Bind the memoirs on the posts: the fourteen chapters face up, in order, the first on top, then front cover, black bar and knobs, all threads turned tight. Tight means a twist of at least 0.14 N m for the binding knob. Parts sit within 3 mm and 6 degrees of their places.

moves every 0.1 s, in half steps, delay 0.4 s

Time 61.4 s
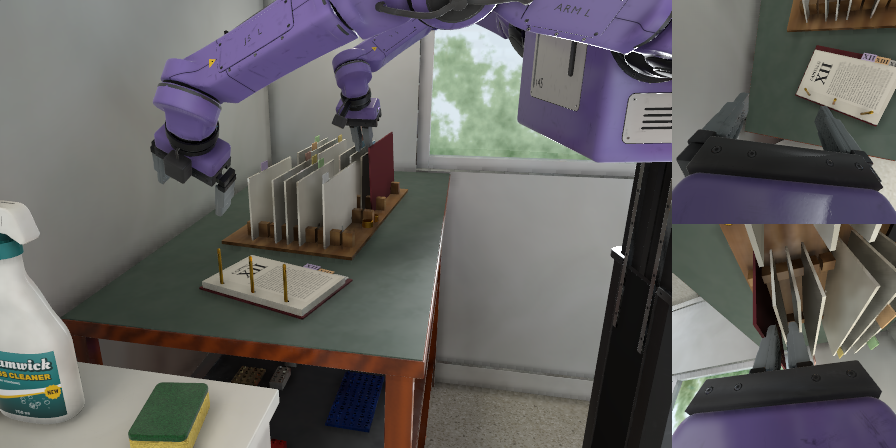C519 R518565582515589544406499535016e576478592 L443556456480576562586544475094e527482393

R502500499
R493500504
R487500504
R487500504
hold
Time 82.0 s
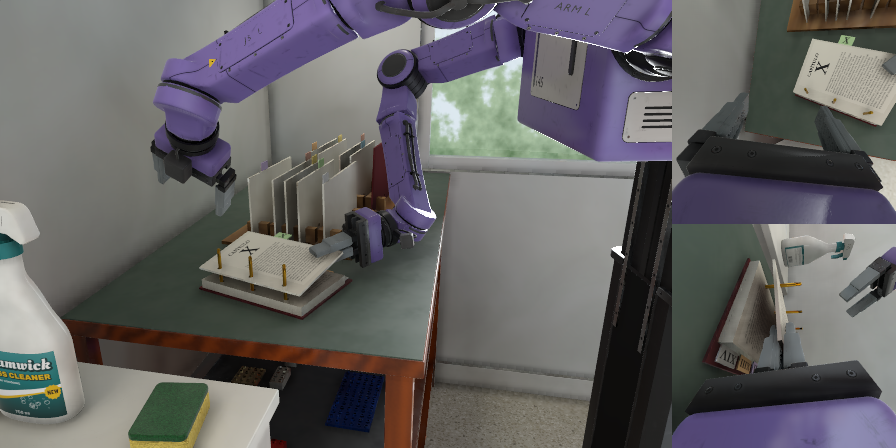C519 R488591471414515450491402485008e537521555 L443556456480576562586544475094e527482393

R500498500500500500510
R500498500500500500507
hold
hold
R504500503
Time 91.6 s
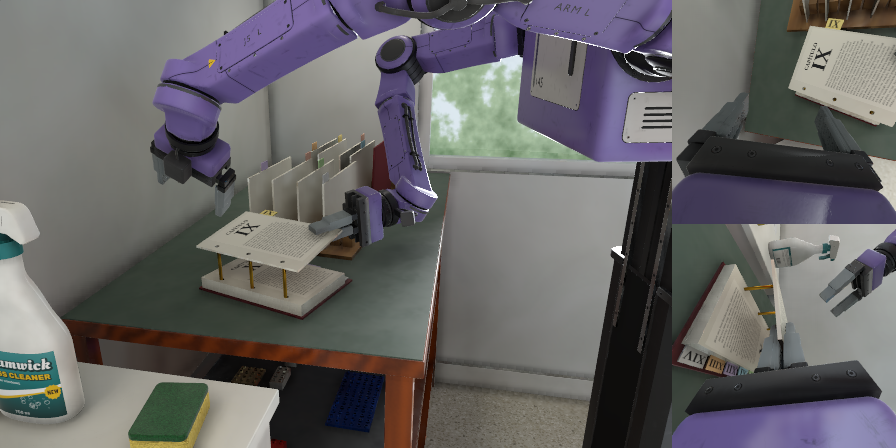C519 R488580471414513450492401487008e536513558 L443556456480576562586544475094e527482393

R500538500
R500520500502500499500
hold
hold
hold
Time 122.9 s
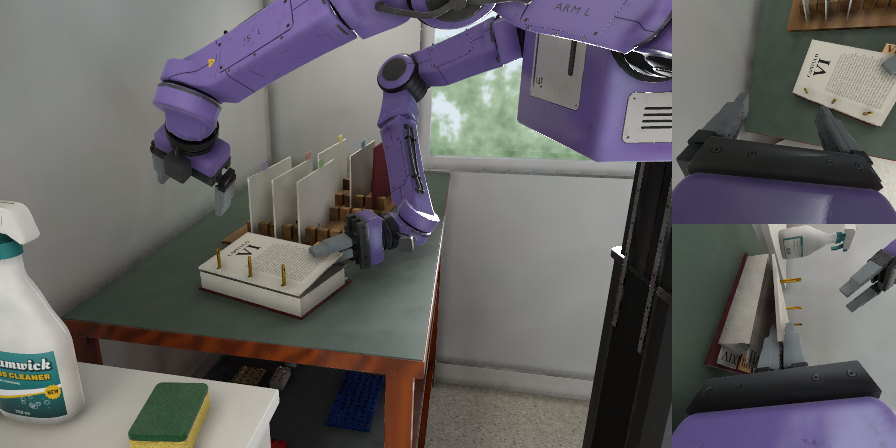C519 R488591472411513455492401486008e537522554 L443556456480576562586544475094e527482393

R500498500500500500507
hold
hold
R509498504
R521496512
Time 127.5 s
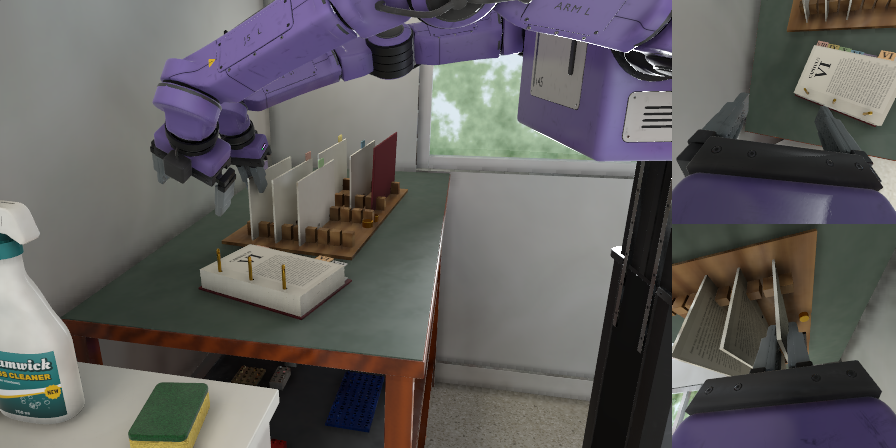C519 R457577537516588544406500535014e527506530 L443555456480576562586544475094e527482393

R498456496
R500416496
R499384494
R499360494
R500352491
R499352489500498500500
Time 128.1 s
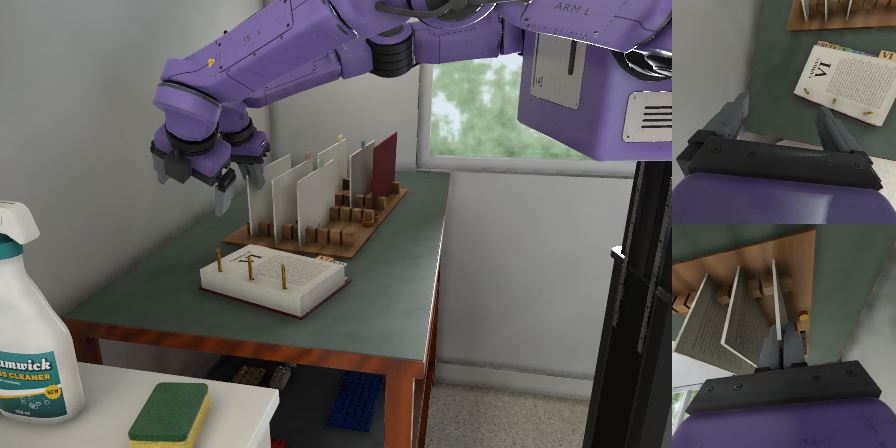C519 R456574537516588544406500535008e527504530 L443556456480576562586544475094e527482393

R501362488501496502500
R505390479504492512500
R514424470504484522500
R523464457506476535500e536446589
R530494447506468544500
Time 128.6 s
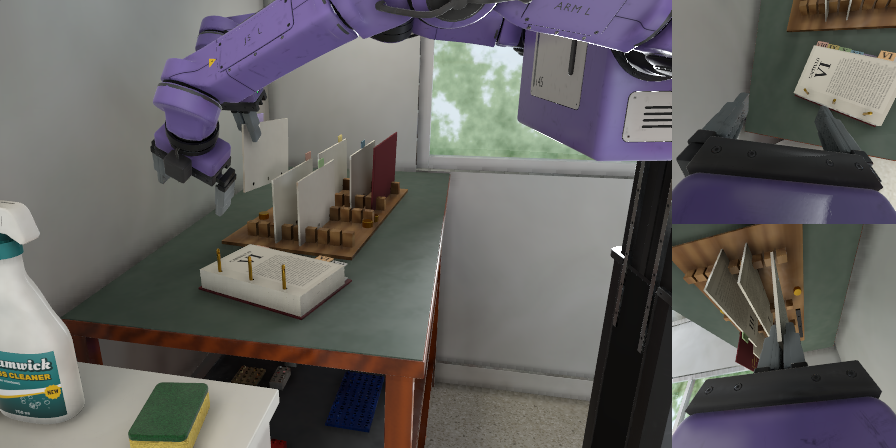C519 R456549535516589544406499535008e528487534 L443555456480576562586544475094e527482393

R534514438507462550500
R536520433507460555500
R539522429507460555500
R540522428506460553500
R540526428504460552500
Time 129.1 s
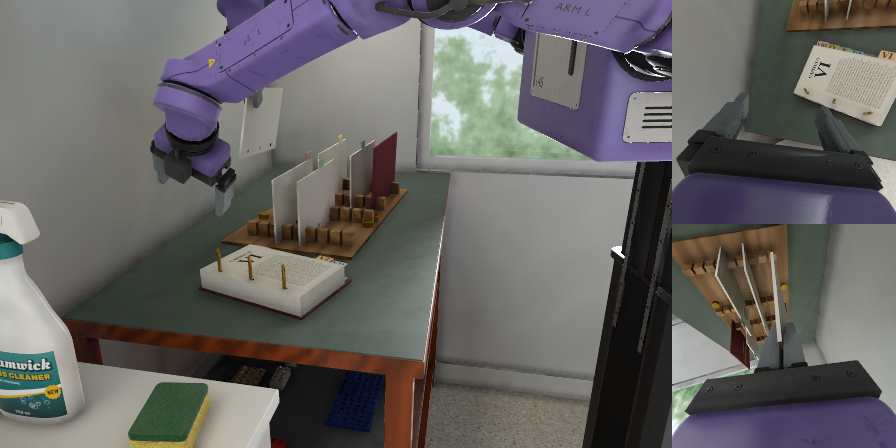C519 R459530528493588548404480521008e534473546 L443555456480576562586544475094e527482393

R540532428500458549500
R539542427495456547500
R541548426491456545500e497534517
R541558426485454541500e495546516
R543566425478452538500e495560521
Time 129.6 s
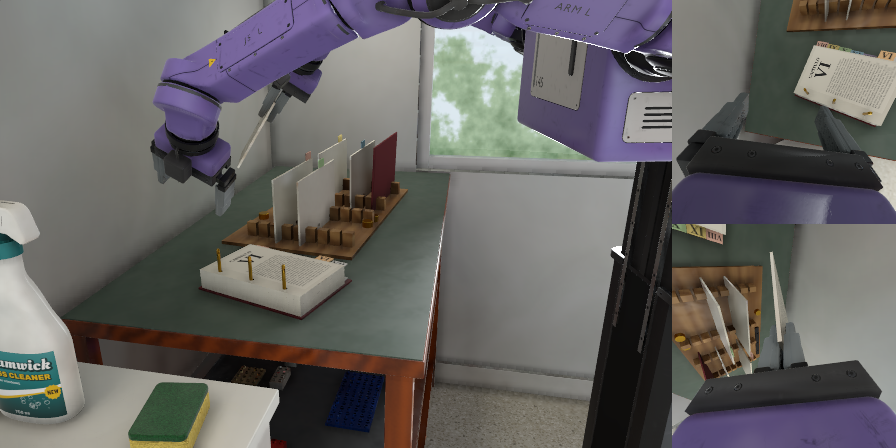C519 R467535513444572542419442491008e539472559 L443555456480576562586544475094e527482393

R542574423475448535500
R544578422473446531500
R545582424472446529500
R547582425472446529500
R545576433473450527500
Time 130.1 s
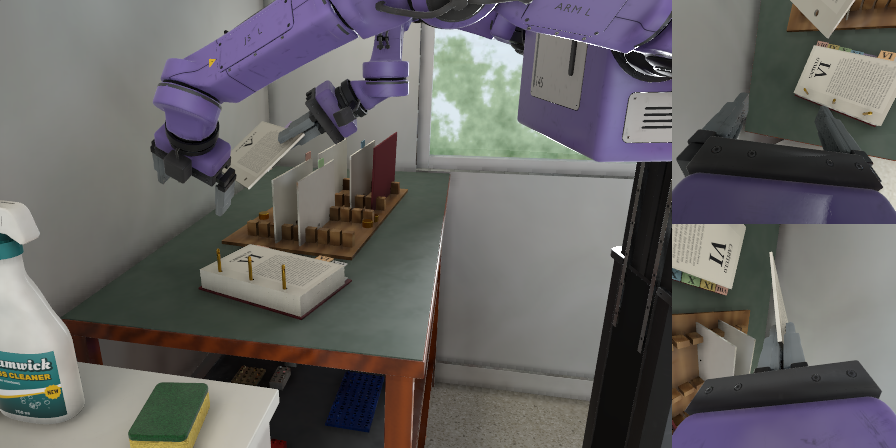C519 R475546497414549512449418475008e539480563 L443555456480576562586544475094e527482393

R540566442477456525500
R530548456482466518500
R521534471490478512500
R511518486495488507500
hold
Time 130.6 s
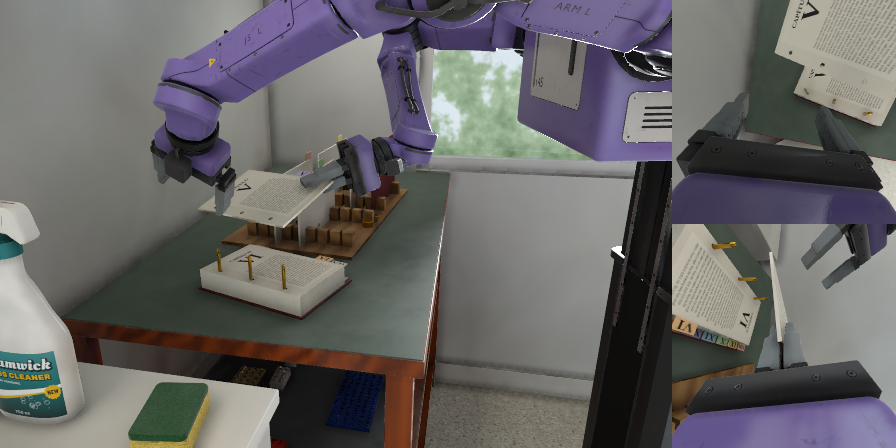C519 R485563480409527468479404479008e538498565 L443555456480576562586544475094e527482393

hold
R498498501
hold
hold
hold
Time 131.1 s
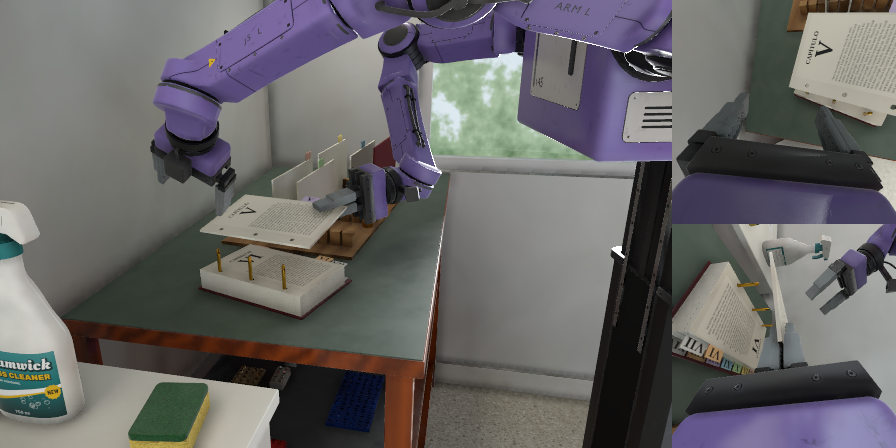C519 R490570474414515451491401485008e538506564 L443555456480576562586544475094e527482393

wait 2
R496514496501506502500
R491530491500512504500
R489544487500514504500e492554466
R491548491499512503500e496552469
R496544496
R499540498
R500544500
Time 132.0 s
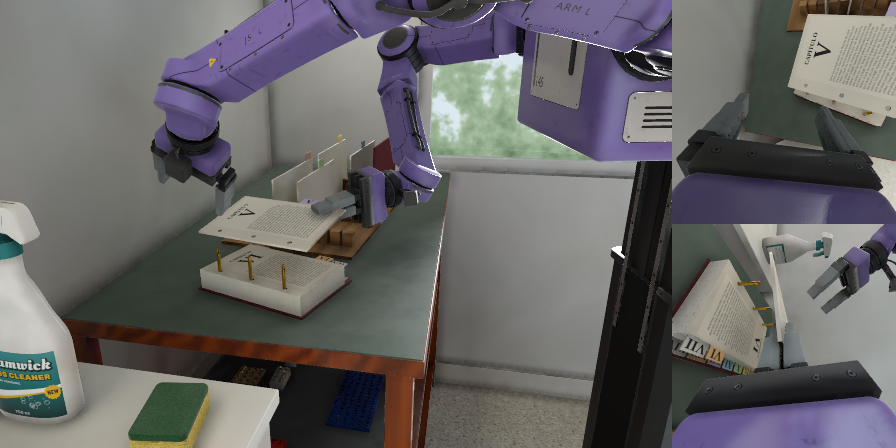C519 R489572473413514453492401485008e537508562 L443555456479576562586544475094e527482393

R500552500
R500550500
R500538500
R502522499
hold
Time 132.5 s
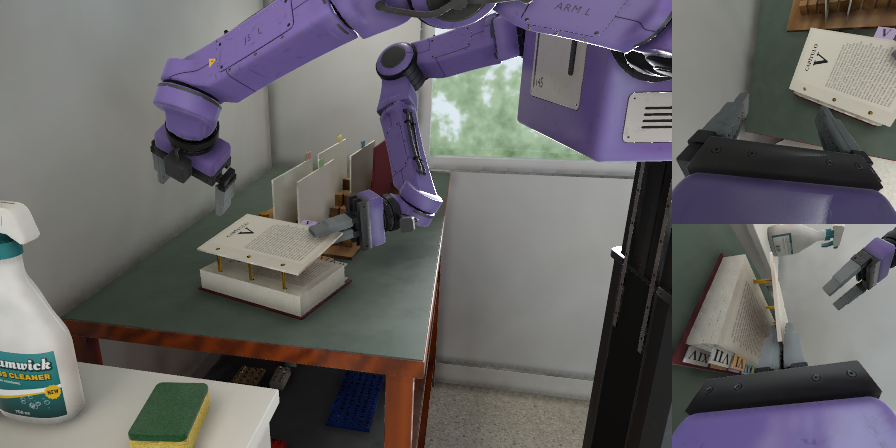C519 R488582472410513458492401486008e536517556 L443555456480576562586544475094e527482393

hold
R500498500
hold
hold
hold
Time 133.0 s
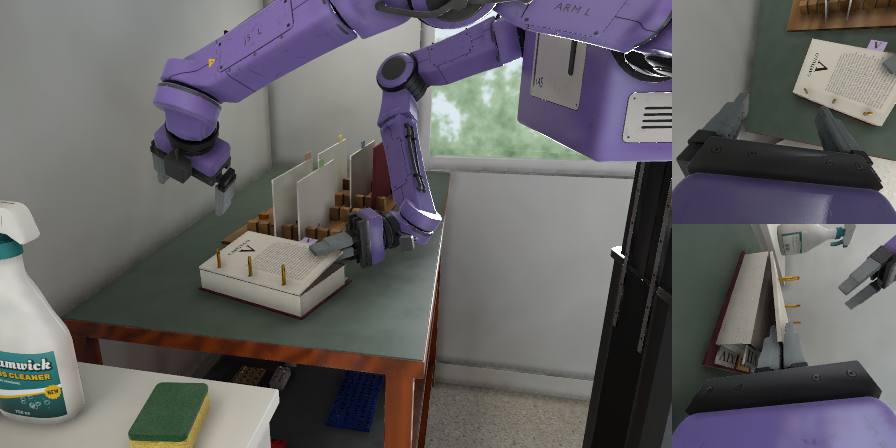C519 R488590472410513458492401486008e536522553 L443555456480576562586544475094e527482393

R500500500501500502510
R500500500501500502507
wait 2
R509498504
R524496513
R543490523501502497500
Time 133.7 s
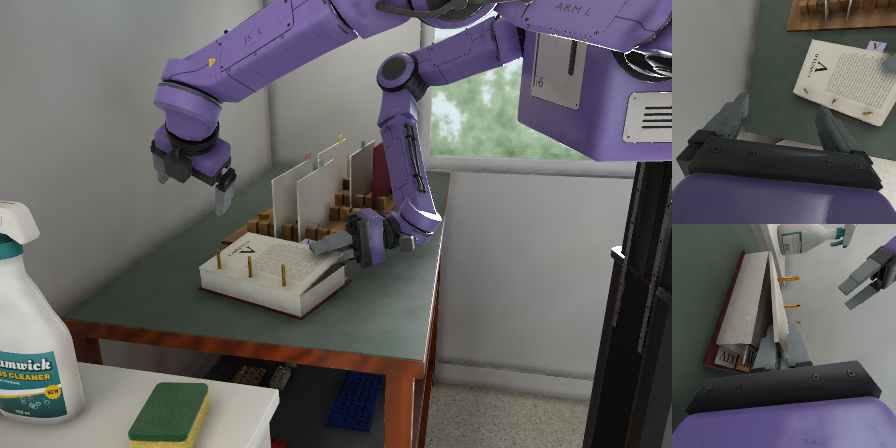C519 R488590472410513458492401486015e536522553 L443555456480576562586544475094e527482393

R556482537501504493500
R552470550504510485500
R533458562508516471500
R510446569513524458500e521420568
R492438573517528449500
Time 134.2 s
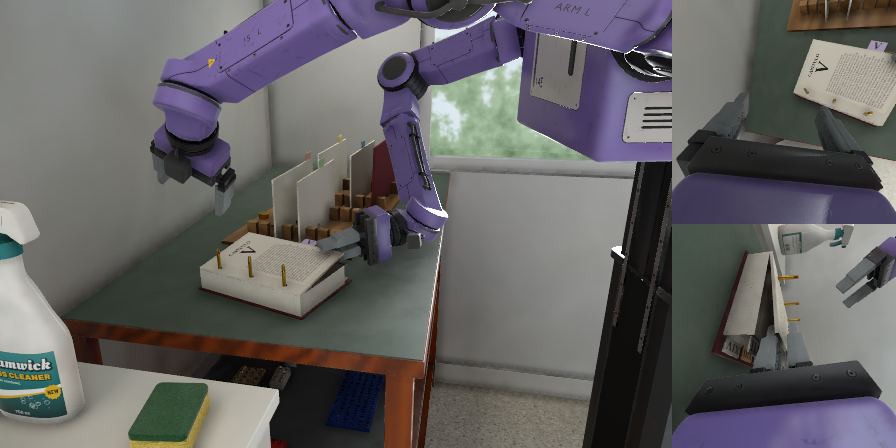C519 R493589474410514458491401486015e537521555 L443556456480576562586544475094e527482393

R487434580517532445500
R487432589519534444500
R495436603519538444500
R502442615521542447500e555416551
R509448630522544449500e563434549
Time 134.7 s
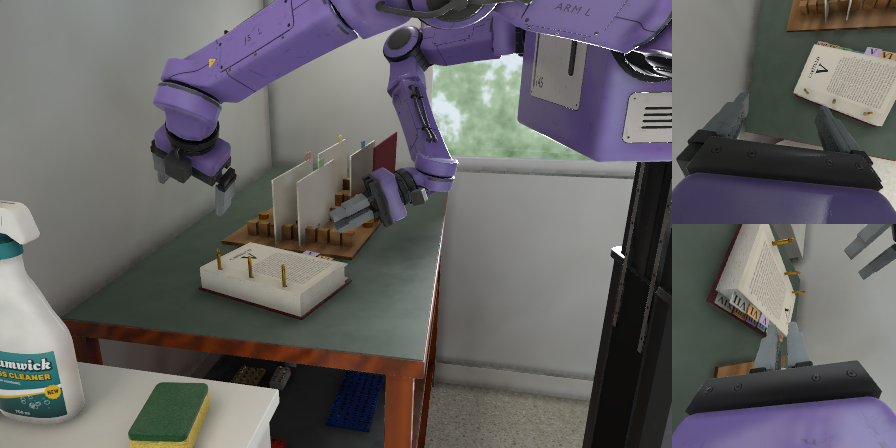C519 R497579489412540474464409481015e541508568 L443555456480576562586544475094e527482393

R515452642522546451500
R522456652523546453500
R526458659526548454500
R528462660526548454500
R531468661523548453500
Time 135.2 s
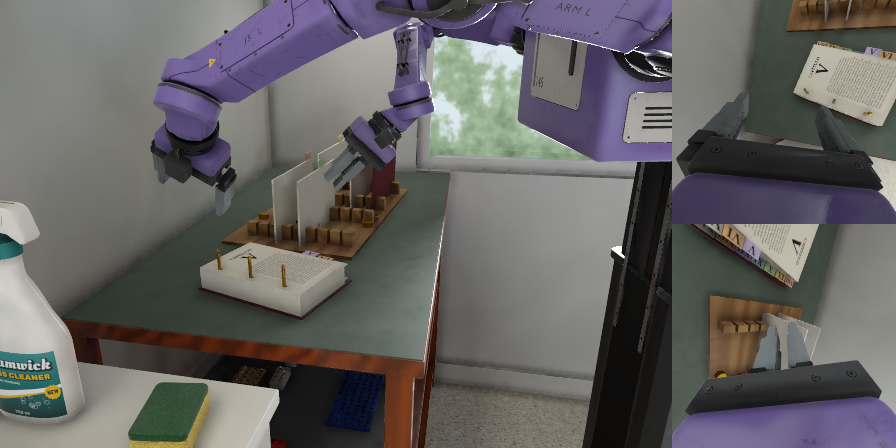C519 R497566513432573506427434486015e552488580 L443555456480576562586544475094e527482393

R533478660519546453500e547494523
R536488661513542451500
R538498657507540452500
R538508649504536453500
R533510624501530462500
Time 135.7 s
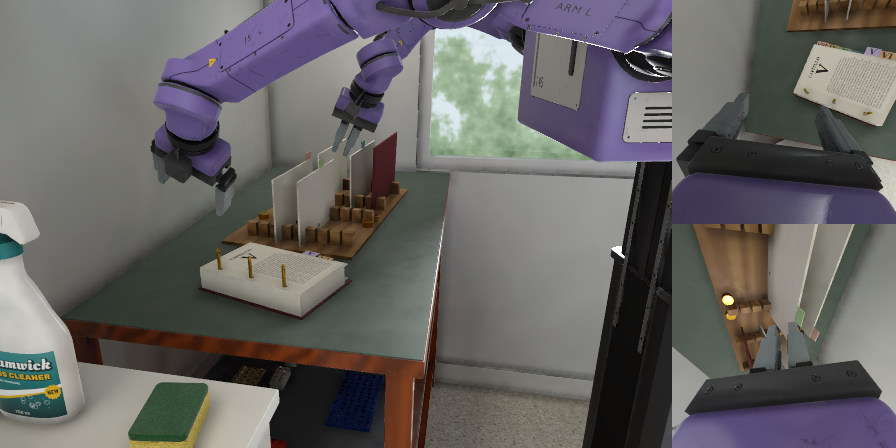C519 R502558547469587538407464506015e566480588 L443555456480576562586544475094e527482393

R523510591502522472500
R514504555501514484500
R507502528
hold
hold
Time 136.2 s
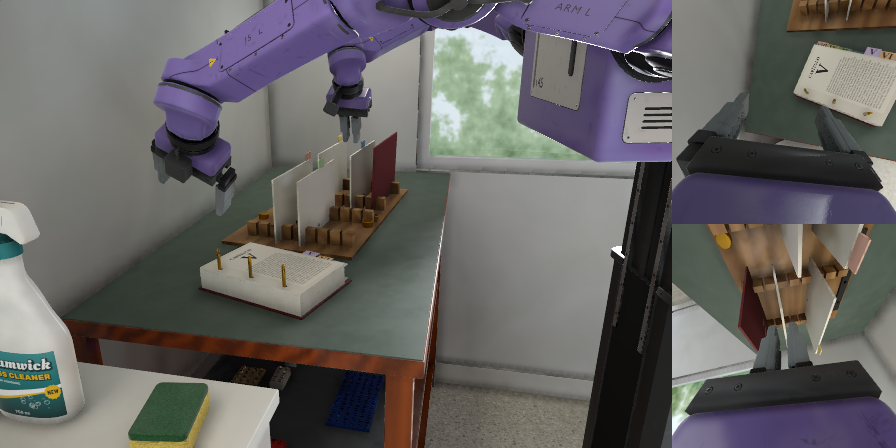C519 R510558579509589544405495530015e574481592 L443555456480576562586544475094e527482393

hold
R501518502
R502542504
R504572507
R503586510499500498500
R504578509
